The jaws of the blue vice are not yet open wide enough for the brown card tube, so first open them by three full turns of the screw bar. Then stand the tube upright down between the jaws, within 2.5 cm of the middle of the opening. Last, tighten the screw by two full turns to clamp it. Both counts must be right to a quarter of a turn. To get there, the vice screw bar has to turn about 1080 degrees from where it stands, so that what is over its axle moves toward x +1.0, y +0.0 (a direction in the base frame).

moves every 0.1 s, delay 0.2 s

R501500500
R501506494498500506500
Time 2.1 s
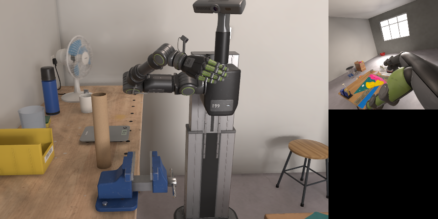C520 R546561517588547508522475406084t516498613i525600610m507602614r489602610l471598591e463590591

R501516484494501514500
R500525473491502522500
R498530466489503528500
R498530465487503530500
R497529467487502531500
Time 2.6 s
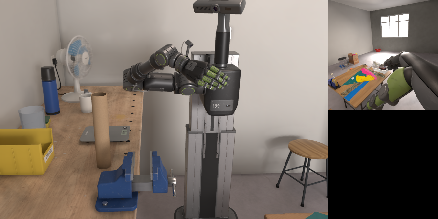C520 R545570507572569500527472408084t516498613i525600610m507602614r489602610l471598591e465584586

R497526469487502532500
R496524471487503532500
R497523473486503532500
R497522474486503531500
R496522475486503532500
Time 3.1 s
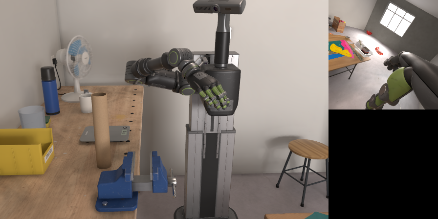C520 R542583492531593482539470413084t516498613i525600610m507602614r489602610l471598591e468576578

R496523476487503532500
R496523478487503532500
R495523478486502531500
R494524478486502532500
R493526478487502531500
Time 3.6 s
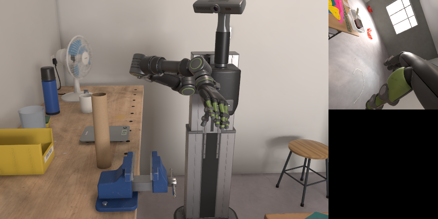C520 R537596478472586458551476418084t516498613i525600610m507602614r489602610l471598591e477566569

R492528478487503531500e522495476
R491529478487503532500e523500474
R489531479487502532500
R487534479487502532500
R486534482487502529500
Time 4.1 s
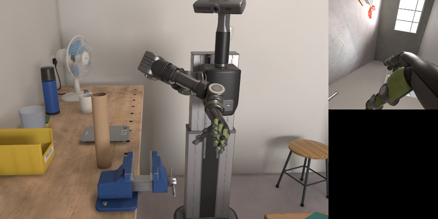C520 R531610466431547445558489419084t516498613i525600610m507602614r489602610l471598591e489563557

R487532486489502525500
R488528491491501521500
R489523495493501517500
R491517498495500511500
R494512500498500505500e502511495
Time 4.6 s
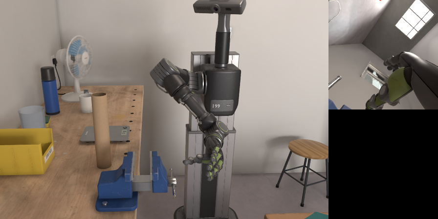C520 R524624458418505442558499418084t516498613i525600610m507602614r489602610l471598591e501570545

R497507501
R499502501
hold
hold
hold
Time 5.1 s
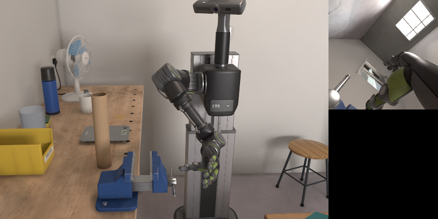C520 R522628458418500442558500418084t516498613i525600610m507602614r489602610l471598591e501573544

hold
hold
R502498502
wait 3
R485502491500498501500
R471507482500496501500
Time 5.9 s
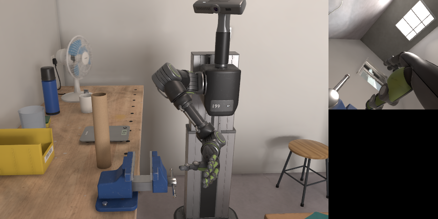C520 R522627458418500442558500418084t516498613i525600610m507602614r489602610l471598591e501572544

R471514477499495500500
R485522479500494500500
R497533484500495500500
R503543491500496500500e510532488
R502548504500500500500e510533490
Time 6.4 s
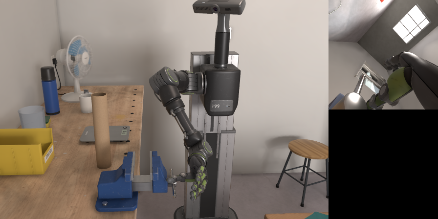C520 R512637448423500436564500423084t516498613i525600610m507602614r489602610l471598591e500579543

R499549518501504500500e508531493
R497542531500508499500t508500501
R496530542500510499500t509497501
R495509549499509499500t510494500
R494490551499507500500t509492499
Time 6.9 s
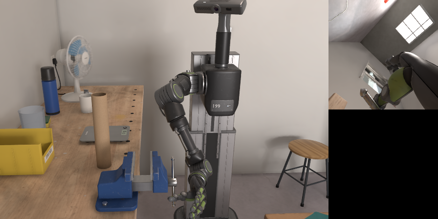C520 R512656457418500442558501418081t513504614i525600610m507602614r489602610l471598591e503591539

R496471544499505500500t506489498e480478511
R497458534t502487497e478472515
R499449517t498487497e481467517
R501447501t497489496e485469517
R503451482500500501500t495492497e493476512
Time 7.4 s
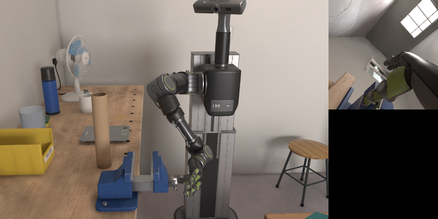C520 R510643475415500448552500415084t526498614i525600610m507602614r489602610l471598591e494579545

R504460468500498501500t493495498e500483506
R506475458500495501500t492498499e507493498
R507492454500492500500t491503501e511503492
R507510452500490500500t491512503e513513488
R507528457501489500500t491512503
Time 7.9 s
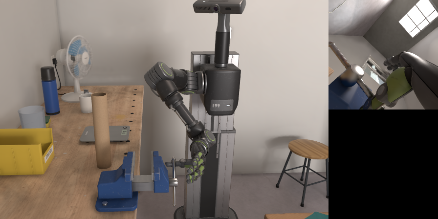C520 R512627461417499444556499417084t521486610i525600610m507602614r489602610l471598591e495573547

R506543471501491500500t494513502
R504551486t499512503
R501554503500499499500t504512503
R500552519500504499500t506509503e508532494
R498542534500507499500t509506503e501525498
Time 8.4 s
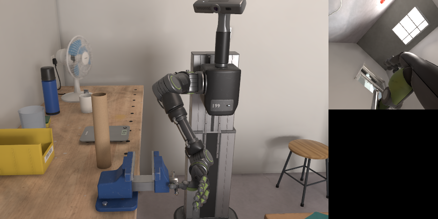C520 R514645448423499437563500423084t504499611i525600610m507602614r489602610l471598591e503586540

R496529544500509499500t511500502
R494508550500508499500t511493501
R494491551500507500500t510488500
R494472544t510483499
R494460534499503500500t507479497e477472515
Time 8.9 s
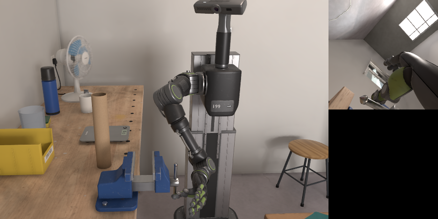C520 R514654467416500446554501416071t516514615i525600610m507602614r489602610l471598591e501589541

R495452517t502477496e479469517
R497449500t496477495e484472516
R500454481500499501500t493483495e492477512
R503463467500497501500t491490496e499484506
R505479457501494501500t490497498e507494498
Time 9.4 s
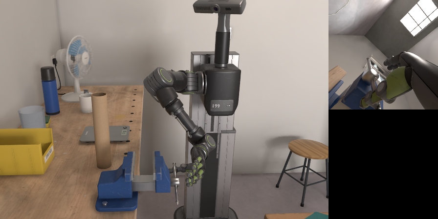C520 R512633472415500448552499415084t527490612i525600610m507602614r489602610l471598591e492575548

R507494453501492501500t491503501e511503492
R507512455500490500500t491511504
R507530460500489500500t494513504
R506545474501491500500t498516504
R503553488t504516504
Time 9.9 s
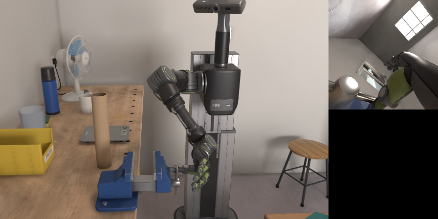C520 R515632451421499439561500421084t510485609i525600610m507602614r489602610l471598591e498578544

R500556506501500499500t508514504e509535492
R498553521500505499500t509510503e507532495
R497540536500508499500t510506503e502522498
R495525546499509499500t511500502
R494506551499508499500t511494501
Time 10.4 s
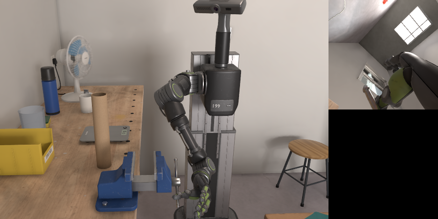C520 R516654454420499440560501420076t510509613i525600610m507602614r489602610l471598591e504591539

R494488551499507499500t511488499
R494470543t508484498
R495459532t503481497e477472515
R495452514t499479497e479471517
R495449498500501501500t497479496e484472516
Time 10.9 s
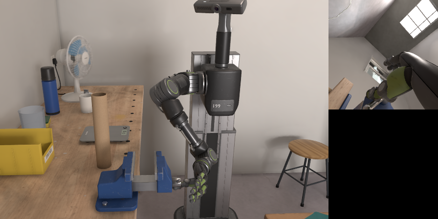C520 R515646474415500447553500415075t527511615i525600610m507602614r489602610l471598591e496584543

R499454480500499501500t494483496e492477511
R503464466501497501500t491490497e500485505
R506481457501494501500t490496499e508495497
R506497453500492501500t490504501e511504492
R506516454500489500500t491512504
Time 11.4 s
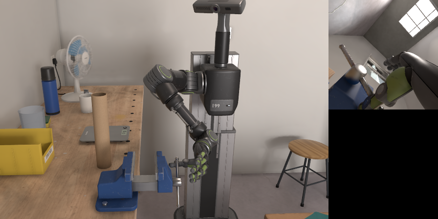C520 R515628464416500446554500416084t525482608i525600610m507602614r489602610l471598591e494575547

R506531461501489500500t492513503
R505533476501492500500t495513503
R502528488501495499500t501514504
R501517496500497499500t503513503
Rt505511503
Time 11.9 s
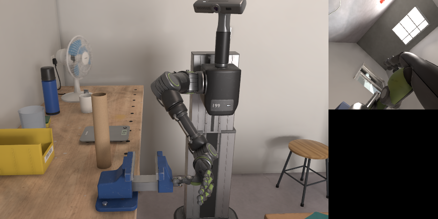C520 R517638447424500436564501424084t510495611i525600610m507602614r489602610l471598591e501582541

R501501501t506508502
R501500501t505504501
Rt505501501
R505496502500498500500t504499500
R513488504501496499500t504498500
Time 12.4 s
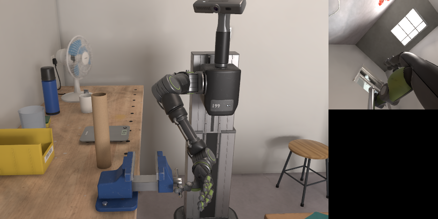C520 R517640447424500435565500424080t515505614i525600610m507602614r489602610l471598591e501583541

R516481507501491499500t503497500
R513477511502486498500t499495499e478481516
R507481511502486498500t498495499e473489518
R503489507501492498500e476503514
Re482514508
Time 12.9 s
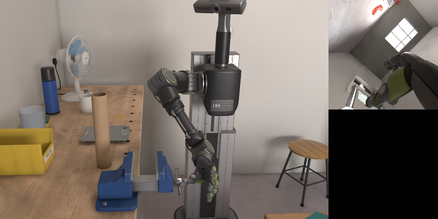C520 R523632450436504423577500436084t517500614i525600610m507602614r489602610l471598591e494577546

Re485518506
R500496501500498500500t500504500i500497501m500496500r500497501l501498501e484514509
R498487508501491499500t500505500i500496501m500495500r500496501l501497502e475505520
R495477515503484498500t500505500i500496501m500495500
R491472519504480498500t500503500m500496500r500496500l500497501
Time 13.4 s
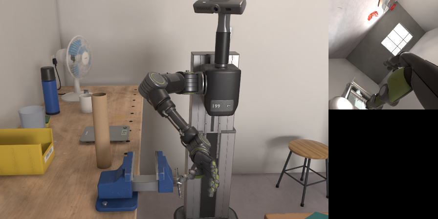C520 R523630451442505419581500442081t517502613i525598610m506599614r489599611l471596592e484583552

R488472520504480498500
R486473520504480498500
R483472521505480498500
R479471523506480498500
R474468526507481499500i500503499
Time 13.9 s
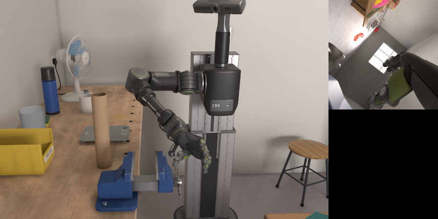C520 R517617461473513405596500473075t517504613i525596611m506595614r489595611l472591594e468584575

R468467529508483500500t500504500m500499500
R467462531508484499500t499500500i500504499m501500500
R465464532508488499500i500498501m500501500
R464466532508493500500i500497501m500501500
R462467533509498500500
